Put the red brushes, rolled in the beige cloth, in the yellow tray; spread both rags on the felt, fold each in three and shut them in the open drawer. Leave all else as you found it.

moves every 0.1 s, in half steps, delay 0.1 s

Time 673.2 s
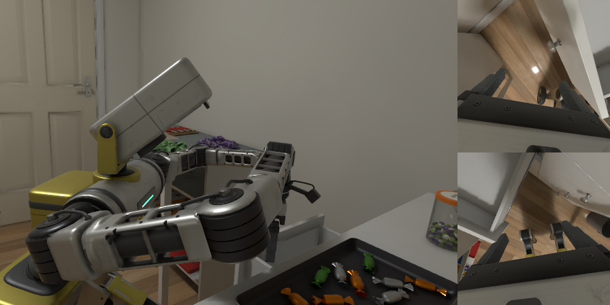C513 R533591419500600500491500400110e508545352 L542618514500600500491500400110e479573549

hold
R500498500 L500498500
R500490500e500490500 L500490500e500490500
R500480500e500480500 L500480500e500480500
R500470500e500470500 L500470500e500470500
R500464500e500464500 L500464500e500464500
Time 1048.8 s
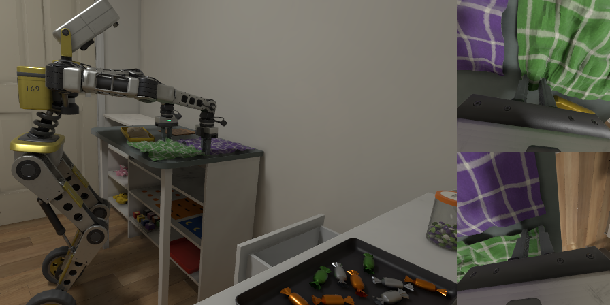C513 R483582598501600500564500423028e426513555 L429582650501600500423500436028e375505693

R508502493500500500508 L507502506500500500508
R508502493 L507504506
R506502493 L507504506
L505504505
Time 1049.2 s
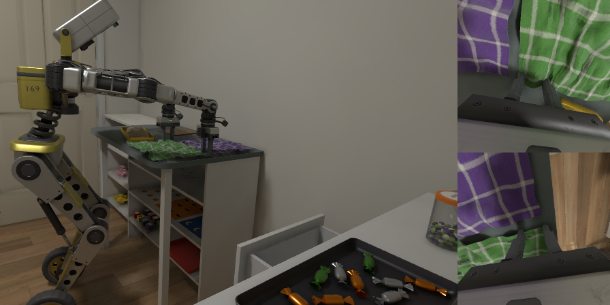C513 R484582597501600500564500423036e426514556 L430582651501600500423500436036e375505693

hold
hold
R502504498 L501504504500500500503
R505504497 L502504511
R507504497500500500503 L503504515502500500505
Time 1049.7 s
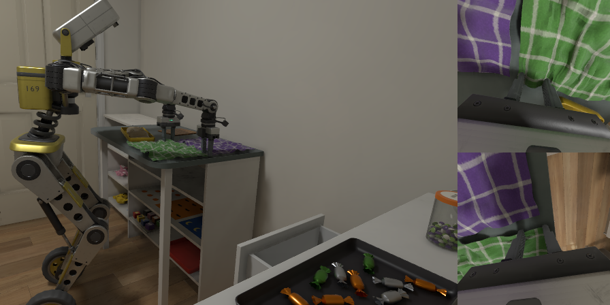C513 R484582596501600500564500423036e426514556 L431582651501600499423500436036e375506693

R507504497 L503504515
R507504497 L503504515
R507504497 L502506517
L501506513
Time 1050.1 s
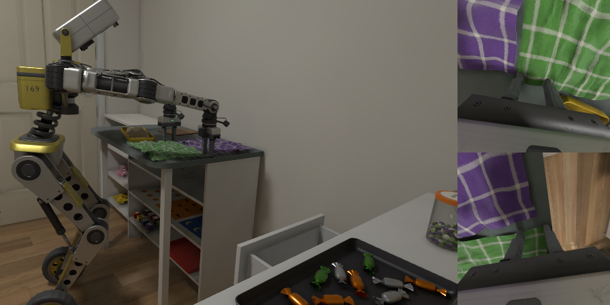C513 R486582595500600500564500423039e425515557 L431582654500600500423500436041e375506693

L500506508
R502504498500500500503 L501506504500500500503
R502502498500500500503
R502504500500500500497
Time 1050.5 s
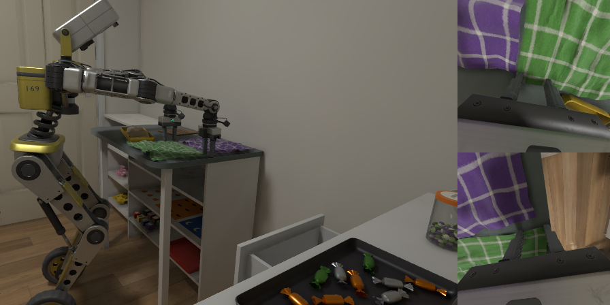C513 R486582595500600501564500423042e425515558 L432582655501600500423500436044e374506694

L500506502502500500497
hold
hold
R500484502 L500486502500498502500
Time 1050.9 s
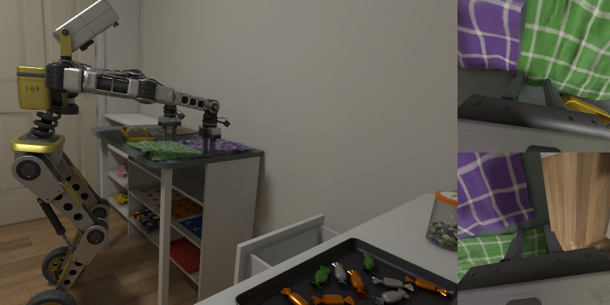C513 R486582595500600501564500423039e425515558 L432582655501600500423500436041e374506694

R498466502498498502500 L502468502500496502500
R484456497500500502503 L506460499500488500500
R466458495500500500500 L509462496500478500500
R457458489 L511464494500472500500
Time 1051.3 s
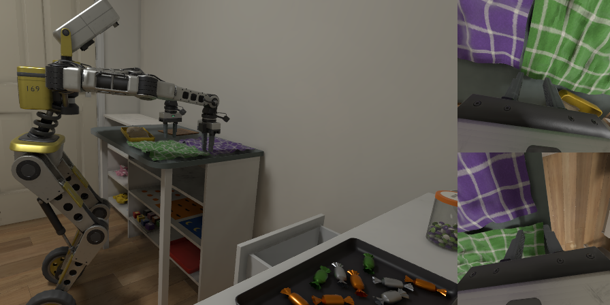C513 R484576595500600500564500423042e426511555 L432576655500600500427500431041e374504694

R451456489 L513462495500468500500
R451454489e501460441 L515460497500466500500
R451454489e497456450 L515460495500466500500
R453454490e495460458 L515460497500468500500
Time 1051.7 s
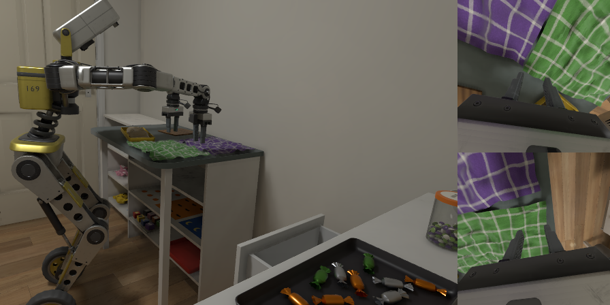C513 R474566592501600500564499424042e428502539 L435568654500600500446500416041e375500693

R453454490e495472460 L513462495500468500500
R453464492e494478464 L516466493500468500500
R455474492e493482468 L518474492500468498500
R456480496e493484474 L520480492500468498500
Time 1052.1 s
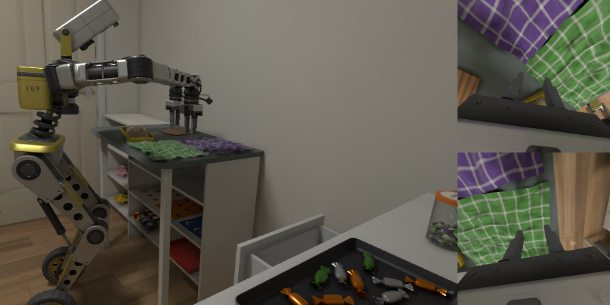C513 R464558590501600500564500424042e427495530 L438560653500600499467500405041e377496690

R455482498e493486476 L522480493500468498500
R456482496e493484478 L522480493501468496500
R456482496 L520480492501468496500
R456482496 L520480492500468498500
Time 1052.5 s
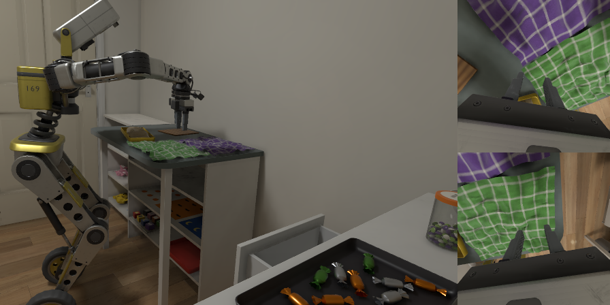C513 R455554589501600500564500423042e425492525 L443556651502600500491501400041e379494687

R456482496 L520480492500468498500e511484478
R456482496 L521478490501468496500
R456482496 L520478492501468496500
R456482496 L520480492500468498500
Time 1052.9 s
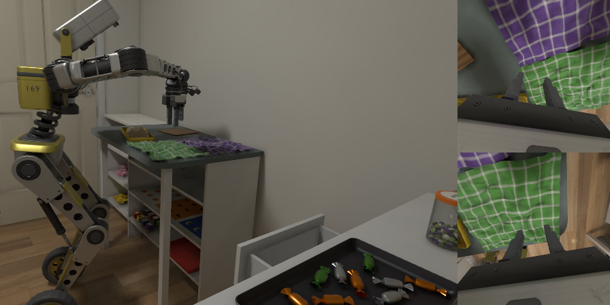C513 R445550589500600500564500424042e424489521 L447551650504600502515501401041e381491682

R456482496 L522480493500468498500
R456482496 L521478490501468496500
R456482496 L520480492501468496500
R456482496e492482492 L520480492501468496500
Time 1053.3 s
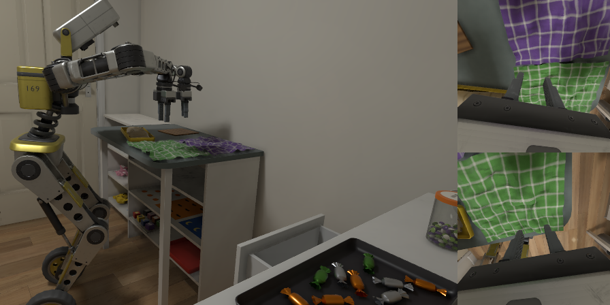C513 R435546588500600500564500423042e422487517 L452547648505600503538501408041e383490678

R456482496 L520480492500468498500
R456482496 L520480492500468498500
R456482496 L520480492500468498500
R470488497 L513486495500478498500
